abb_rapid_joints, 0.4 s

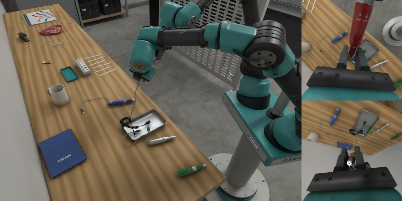R joints -20 15 107 -24 41 -20, 597 -170 313, 39 18 -90, -75 63 -20, 19. L joints -28 46 66 14 65 72, 674 -92 266, -5 -55 -84, -76 56 -32, 21. Camera 759 630 783, -12 -73 -67, -98 18 -1
T_ROB_R: MoveAbsJ [-20.3,15.2,107.1,-24.4,40.9,-19.8], vmax, fine, tool0;
T_ROB_R: g_MoveTo 19.2;
T_ROB_L: MoveAbsJ [-28.1,45.8,66.1,14.4,65.2,71.9], vmax, fine, tool0;
T_ROB_L: g_MoveTo 20.8;

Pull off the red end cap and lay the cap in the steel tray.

T_ROB_R: MoveAbsJ [-20.3,15.2,107.1,-24.3,40.9,-19.9], vmax, fine, tool0;
T_ROB_R: g_MoveTo 0.0;
T_ROB_L: MoveAbsJ [-28.2,45.8,66.2,14.4,65.0,71.9], vmax, fine, tool0;
T_ROB_L: g_MoveTo 0.1;
